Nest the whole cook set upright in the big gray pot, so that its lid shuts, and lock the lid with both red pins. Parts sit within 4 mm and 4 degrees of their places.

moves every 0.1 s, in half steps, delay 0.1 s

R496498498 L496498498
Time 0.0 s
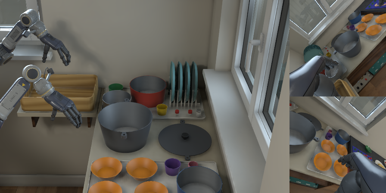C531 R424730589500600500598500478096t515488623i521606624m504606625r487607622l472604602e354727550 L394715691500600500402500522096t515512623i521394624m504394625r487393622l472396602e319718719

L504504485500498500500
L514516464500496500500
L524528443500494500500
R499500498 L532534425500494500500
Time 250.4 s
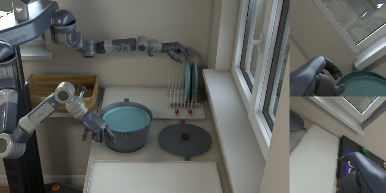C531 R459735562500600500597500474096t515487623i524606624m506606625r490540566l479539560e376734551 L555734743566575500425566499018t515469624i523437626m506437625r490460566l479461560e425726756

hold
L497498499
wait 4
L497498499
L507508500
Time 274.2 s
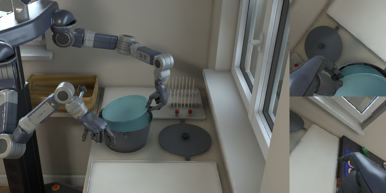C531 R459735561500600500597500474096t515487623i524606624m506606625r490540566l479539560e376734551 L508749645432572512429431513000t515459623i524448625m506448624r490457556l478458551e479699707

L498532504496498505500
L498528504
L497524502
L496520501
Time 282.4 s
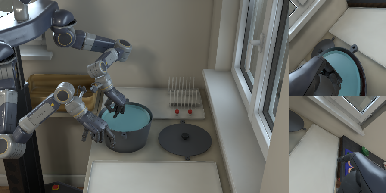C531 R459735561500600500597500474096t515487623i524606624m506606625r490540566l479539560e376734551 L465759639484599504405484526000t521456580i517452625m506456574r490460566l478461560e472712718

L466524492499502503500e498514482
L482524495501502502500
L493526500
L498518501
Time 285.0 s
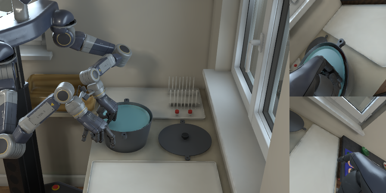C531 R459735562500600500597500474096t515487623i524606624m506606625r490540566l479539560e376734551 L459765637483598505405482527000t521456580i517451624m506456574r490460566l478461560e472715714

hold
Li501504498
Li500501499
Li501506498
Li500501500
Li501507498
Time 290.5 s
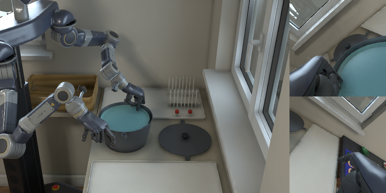C531 R459735562500600500597500474096t515487623i524606624m506606625r490540566l479539560e376734551 L494766669509600499400509500000t521456580i517453624m506456574r490460566l478461560e456710748

L503500508
L503500508
hold
L499500503
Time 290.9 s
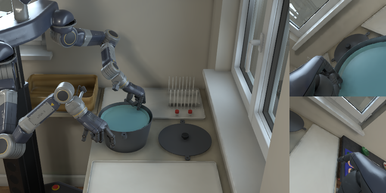C531 R459735562500600500597500474096t515487623i524606624m506606625r490540566l479539560e376734551 L495766670508600499400508500000t521456580i517453624m506456574r490460566l478461560e455710749

hold
Li499499500
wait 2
L499500503
L501500504i499498501
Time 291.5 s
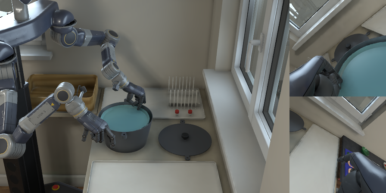C531 R459735562500600500597500474096t515487623i524606624m506606625r490540566l479539560e376734551 L495766670508600500400508500000t521456580i517453624m506456574r490460566l478461560e455710749

hold
Li500499501
Li499498501
hold
Li499497501
hold
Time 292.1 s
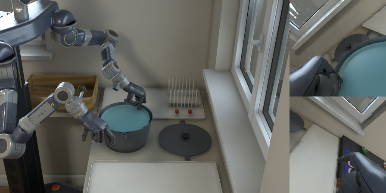C531 R459735562500600500597500474096t515487623i524606624m506606625r490540566l479539560e376734551 L495766670508600500400508500000t521456580i517452624m506456574r490460566l478461560e455710749

hold
L496492498
L495482496
L493466493i500501500
L488452486e521482488
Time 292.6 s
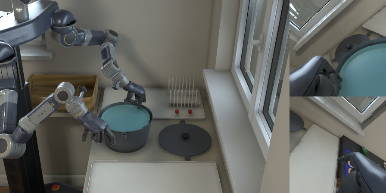C531 R459735562500600500597500474096t515487623i524606624m506606625r490540566l479539560e376734551 L495762670508600500400508500000t521456580i517450625m506456574r490460566l478461560e456709749

L471454461501500504500e540488463
L455462437500500507500i500501500e553504435
L449470428501500509500e554514422
L452474433501500509500e547512420
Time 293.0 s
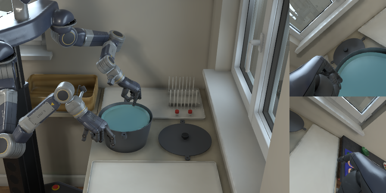C531 R459735562500600500597500474096t515487623i524606624m506606625r490540566l479539560e376734551 L487753658504600500400504500000t521456580i517452624m506456574r490460566l478461560e465708737

L460480448500500507500e534508433
L470486463499500506500
L485492481
L495496496
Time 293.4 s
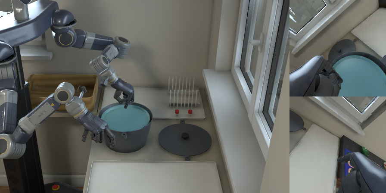C531 R459735561500600500597500474096t515487623i524606624m506606625r490540566l479539560e376734551 L480750649500600500400500500000t521456580i517453624m506456574r490460566l478461560e471710725

L498498501
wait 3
L498500501
L500500500
hold
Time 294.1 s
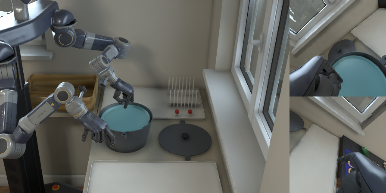C531 R459735561500600500597500474096t515487623i524606624m506606625r490540566l479539560e376734551 L480750649500600500400500500000t521456580i517453624m506456574r490460566l478461560e471710725

hold
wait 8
Lt500499506i499492502m500500503
Lt498506526i498474505m499496520
Lt496528541i502456503m499477541
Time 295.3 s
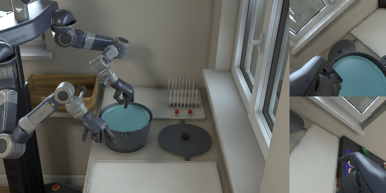C531 R459735562500600500597500474096t515487623i524606624m506606625r490540566l479539560e376734551 L481750649500600500400500500000t521456590i516445626m505456581r490460566l478461560e471710725

Lt495551535i504455500m500454544l501500500
Lt496546517i506466496m501450528
Lt498530500i504479495m501463508
Li503490497m501479500
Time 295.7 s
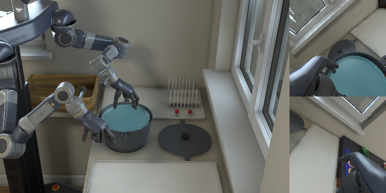C531 R459735562500600500597500474096t515487623i524606624m506606625r490540566l479539560e376734551 L481750649500600500400500500085t516505625i521401626m506408626r490460566l478461560e471710725

Li502496499
Lm500495500
Lt500501500
L508500502t500488502i500507501m500508501
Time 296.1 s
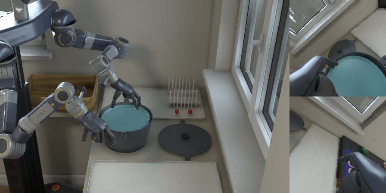C531 R459735562500600500597500474096t515487623i524606624m506606625r490540566l479539560e376734551 L481750649500600500400500500096t515512623i524395624m506394625r490460566l479461560e471710725

L530502501t500483501i500514501m500513500
L557504502i500513500m500512500
L579506502t500490500i500510500m500512500e500484514
L592508503t500488500i500511500m500512500e502482511
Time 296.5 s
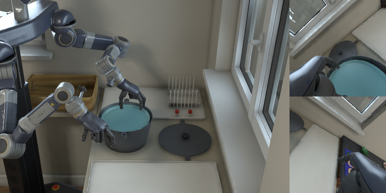C531 R459735562500600500597500474096t515487623i524606624m506606625r490540566l479539560e376734551 L492751649499600500400499500070t515495624i523410625m506408625r490460566l479461560e470708728

L597508504t500493500i500512500m500512500e503486505
L599506503t500495500i500504500m500505500e505490497
L599506503t500497500i500504500m500505500e508490490
L599508500t500491499i500504499m500504499e510492483
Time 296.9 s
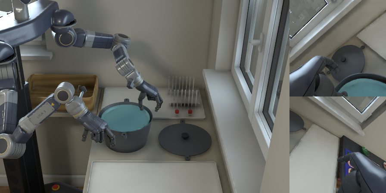C531 R459735562500600500597500474096t515487623i524606624m506606625r490540566l479539560e376734551 L511753650499600500400499500053t515487624i523420626m506419625r490460566l479461560e471706728

L598514501t499500500i500501500m500502500e512496475
L595522501t500490499i500506499m500506499e513498469
L588538501t500502500i500499500m500500501e511504466
L580554501i500499500
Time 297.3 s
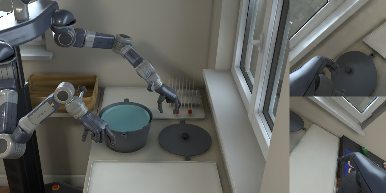C531 R459735562500600500597500474096t515487623i524606624m506606625r490540566l479539560e376734551 L536759650499600500400499500040t515479624i523425625m506424625r490460566l479461560e474705722

L566570501
L553578500
L543578500
L533568499e502518457
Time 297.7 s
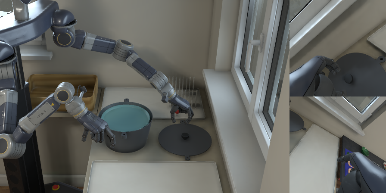C531 R459735562500600500597500474096t515487623i524606624m506606625r490540566l479539560e376734551 L549774650499600500400499500047t515484624i523422625m506422626r490460566l479461560e474710713

L523554499
L516536499
L506518501
hold
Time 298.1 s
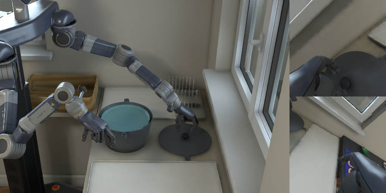C531 R459735562500600500597500474096t515487623i524606624m506606625r490540566l479539560e376734551 L553783650499600500400499500047t515484624i523422625m506422626r490460566l479461560e474712707

hold
hold
hold
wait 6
L497510499502500499500
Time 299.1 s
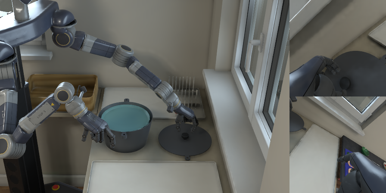C531 R459735562500600500597500474096t515487623i524606624m506606625r490540566l479539560e376734551 L553783650500600500400500500047t515484624i523422625m506422626r490460566l479461560e474713708

L497524499
L497528499
L498524501t500496500i500504500m500505499
L497522499t500495500m500506499
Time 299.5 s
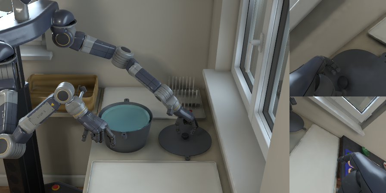C531 R459735562500600500597500474096t515487623i524606624m506606625r490540566l479539560e376734551 L553788650500600500400500500047t515484624i523422625m506422626r490460566l479461560e474715705

L497520502i500504500
Lt500497500i500504500m500505500
L498502501t500497500i500504500m500504500
Lt500497500i500504500m500504500
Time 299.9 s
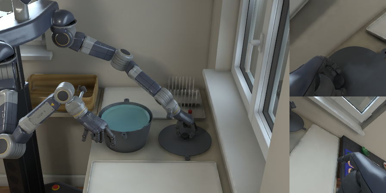C531 R459735562500600500597500474096t515487623i524606624m506606625r490540566l479539560e376734551 L553792650500600500400500500035t515479624i523428625m506429625r490460566l479461560e473716704

Lt500500501i500504500m500504500
Lt500502500i500504500m500499500
Li500504500m500499500
Lt501488498i500504499m500505499r500500499l500500499
Lt502478495i499508498m500510497r500500497l501500497
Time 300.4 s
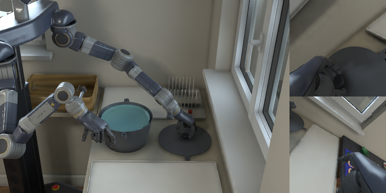C531 R459735562500600500597500474096t515487623i524606624m506606625r490540566l479539560e376734551 L553792650500600500400500500033t515480624i524432625m506431625r490460566l479461560e473716704

L496498501t501484497i499505498m500507498
Lt501483496i499507498m500507497r500500497l501499497
Lt501481495i499509497m500509497r500500497l501499497
Lt501479494i499510497m500510496r500500497
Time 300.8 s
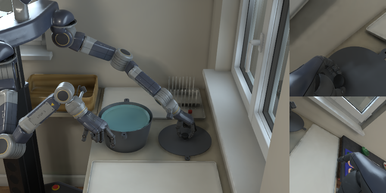C531 R459735562500600500597500474096t515487623i524606624m506606625r490540566l479539560e376734551 L553792650500600500400500500029t515476624i524433625m506432625r490460562l479461556e473716704

Lr500500497l500500498
Lr500500497l500500498
Ll500500498
hold
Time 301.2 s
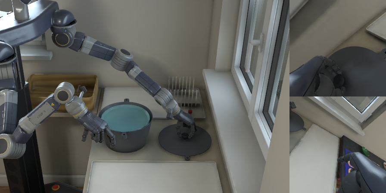C531 R459735562500600500597500474096t515487623i524606624m506606625r490540566l479539560e376734551 L553792650500600500400500500028t515476624i524433625m506433625r491460559l479460553e473716704

L498484501r499499498l500499499
L498462501
L498434501t502478494i498510497m499511496r500499499l500499499e511472519
L498412501t503475492i498512496m499512495r500498499l500499499e514460524
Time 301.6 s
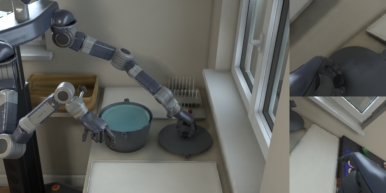C531 R459735561500600500597500474096t515487623i524606624m506606625r490540566l479539560e376734551 L553787650500600500400500500028t515476624i524433625m506433625r490459557l479459552e474713707

L498400501t503472491i498513496m499514495e515458522
L497396502t503471490i498514496m500514494e512458521
L488394501e511458519
L477396499e509458520
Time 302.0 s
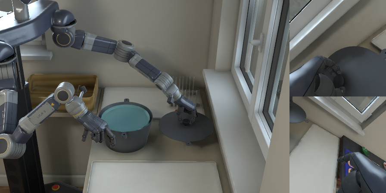C531 R459735562500600500597500474096t515487623i524606624m506606625r490540566l479539560e376734551 L553765650500600500400500500028t515475624i524433625m506433625r490458556l478458551e477704713

L454410500e503466529
L428432501e495478539
L409456501e491492537
L399478501e488504535
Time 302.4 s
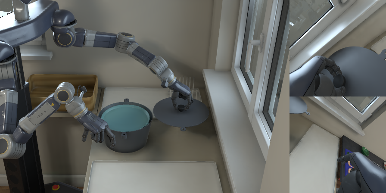C531 R459735562500600500597500474096t515487623i524606624m506606625r490540566l479539560e376734551 L541748650501600500400501500028t515475624i524433625m506433625r490457556l478458551e476699721

L395494499e487508531
L392500498e489510522
L392500498e490514517
L392502498e491516511
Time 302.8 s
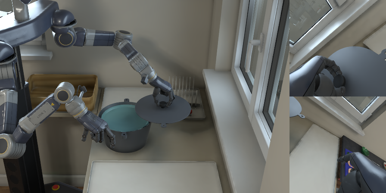C531 R459735562500600500597500474096t515487623i524606624m506606625r490540566l479539560e376734551 L522747650501600500400501500028t515475624i524433625m506433625r490457556l478458551e473700727

L392506498e493516507
L392512498e494518499
L398516499e496522493
L408516500e498522489
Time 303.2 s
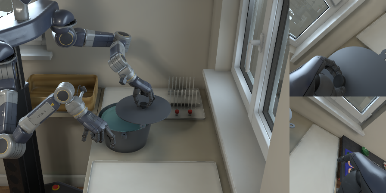C531 R459735562500600500597500474096t515487623i524606624m506606625r490540566l479539560e376734551 L496748650501600500400501500028t515475624i524433625m506433625r490457556l478458551e471705728

L424516498e500520486
L441512499e500516486
L463508499e500510490
hold
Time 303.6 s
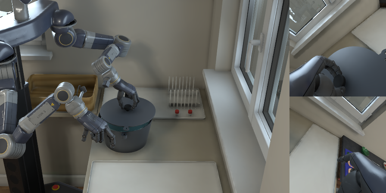C531 R459735562500600500597500474096t515487623i524606624m506606625r490540566l479539560e376734551 L482751650501600500400501500028t515475624i524433625m506433625r490457556l478458551e471708726

L496498501
hold
hold
hold
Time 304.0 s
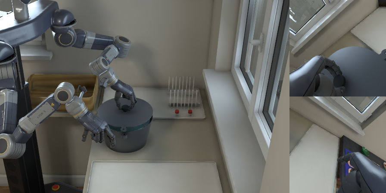C531 R459735562500600500597500474096t515487623i524606624m506606625r490540566l479539560e376734551 L480752650500600500400500500028t515475624i524433625m506433625r490457556l478458551e471709726

hold
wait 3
L498512501500498500500
L500522500
L499522498500498500500
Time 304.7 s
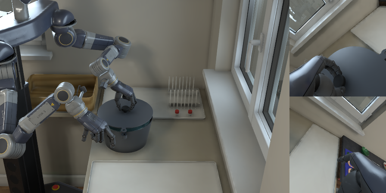C531 R459735562500600500597500474096t515487623i524606624m506606625r490540566l479539560e376734551 L481755650500600500400500499028t515475624i524433625m506433625r490457556l478458551e470710726

L498514501
L497512502
L498510501
hold
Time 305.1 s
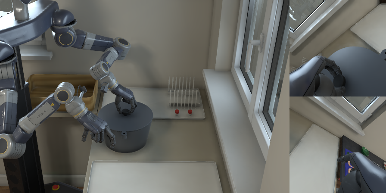C531 R459735562500600500597500474096t515487623i524606624m506606625r490540566l479539560e376734551 L481758649500600500400500499028t515475624i524433625m506433625r490457556l478458551e470711726

L498500501
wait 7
Lt502472491i498513496m500514495
L498500501t501486497i499506499m500507498
Lt500501500i500499500m499500500
Lt500502500i500498500m500499500
Lt500502500i500497500m500497500
Lt500503500i500497500m500496500
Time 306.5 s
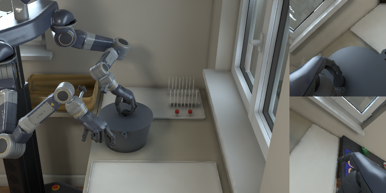C531 R459735561500600500597500474096t515487623i524606624m506606625r490540566l479539560e376734551 L481758649500600500400500499031t515478624i524431625m505431625r490457556l478458551e470712726

Lt500507500i500493500m500492500r500501502l500501502
Lt500505500m500494500r500501504l500501503
Lr500503505l501503504
Lr500501506l501501505
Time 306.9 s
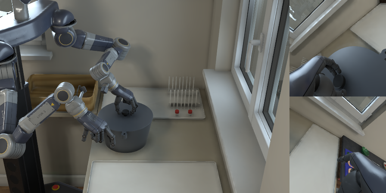C531 R459735562500600500597500474096t515487623i524606624m506606625r490540566l479539560e376734551 L481758649500600500400500499045t515483624i524424625m506424625r490459559l478460553e470712726

hold
L498490501r500499503l500500503
L498478501r500500502
L497468499r500500502l500500502e511484498
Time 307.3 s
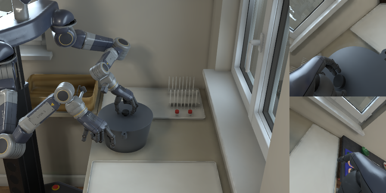C531 R459735562500600500597500474096t515487623i524606624m506606625r490540566l479539560e376734551 L481758650500600500400500499046t515484624i524424625m506423625r490459564l479461558e470711726

L497462499t500499500m501501500
L498460501t500495500i500505500m501505500
L498464501t500495500
L498476501t500495500m500505500
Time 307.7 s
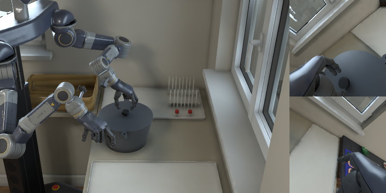C531 R459735561500600500597500474096t515487623i524606624m506606625r490540566l479539560e376734551 L481750649500600500400500499043t515483624i524425625m507425625r490459566l478461559e472708725

Lt500499500i499500500m500501500
Lt501491499i499504500m499504499r500500499l501500499
Lt500498500i500501500m500501500r500501500l501500500
Lt501490498i500505499m500506499r500500499l500500499
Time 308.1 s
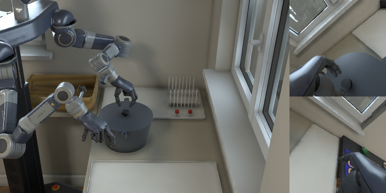C531 R459735562500600500597500474096t515487623i524606624m506606625r490540566l479539560e376734551 L481747649500600500400500499030t515475624i523430625m506430625r490459565l479461559e472707724

Lt500503500i501499500m500499500r500500501l500500501
hold
Lt499505501m500497501
hold
